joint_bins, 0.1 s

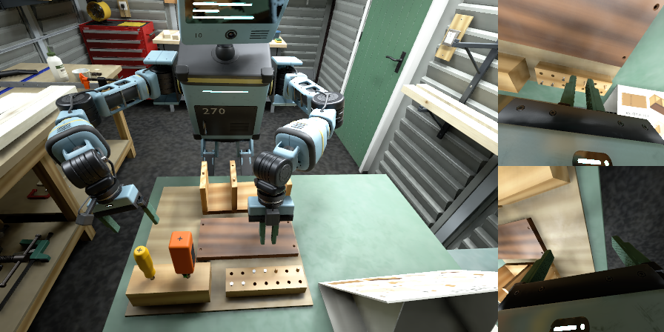R joints 115 41 -88 74 -79 81 31, 610 -254 906, 0 27 -96, 0 -96 -27, 110. L joints 124 16 -103 63 -91 73 -132, 679 114 913, 25 0 -97, 1 100 1, 19. Torso joints 393. Base. Camera 1045 13 1461, -78 8 -63, 7 100 4

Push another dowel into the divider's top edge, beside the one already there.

128 128 128 128 128 128 128 255 123 122 128 110 126 120 117 45 128 128 128 128
